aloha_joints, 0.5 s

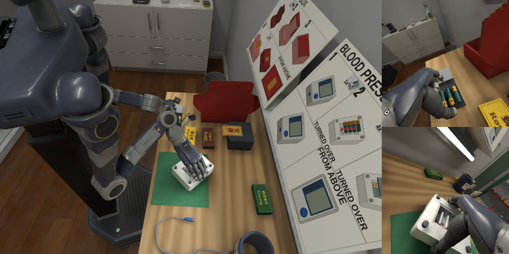R joints -34 -5 6 111 -49 -104 81, 366 -227 839, 8 -16 -98, 40 -90 18, 96, tips 15 -14 121, 21 109 122, 4 107 125, -12 107 121, -28 103 103. L joints -32 -2 -16 107 -43 -103 114, 369 95 823, 32 -12 -94, -35 -94 0, 49, tips 15 -3 124, 16 -90 125, 6 -44 74, -10 -40 66, -21 -39 60. Torso joints 596. Base. Camera 187 -625 1606, 23 61 -76, 95 -32 3
[-0.556, -0.033, -0.285, 1.859, -0.755, -1.800, 1.981, 0.51, 0.015, -0.003, 0.124, 0.016, -0.090, 0.125, 0.006, -0.044, 0.074, -0.010, -0.040, 0.066, -0.021, -0.039, 0.060, -0.600, -0.086, 0.101, 1.945, -0.847, -1.815, 1.416, 1.00, 0.015, -0.014, 0.121, 0.021, 0.109, 0.122, 0.004, 0.107, 0.125, -0.012, 0.107, 0.121, -0.028, 0.103, 0.103, 0.596, 0.000, 0.000, 0.000]

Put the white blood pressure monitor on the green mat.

[-0.556, -0.033, -0.285, 1.860, -0.755, -1.799, 1.981, 0.50, 0.015, -0.004, 0.124, 0.016, -0.090, 0.125, 0.006, -0.044, 0.075, -0.010, -0.040, 0.066, -0.021, -0.039, 0.059, -0.596, -0.024, 0.087, 1.798, -0.841, -1.939, 1.633, 0.96, 0.011, 0.004, 0.124, 0.020, 0.092, 0.126, 0.004, 0.096, 0.126, -0.011, 0.099, 0.123, -0.028, 0.103, 0.104, 0.596, 0.000, 0.000, 0.000]
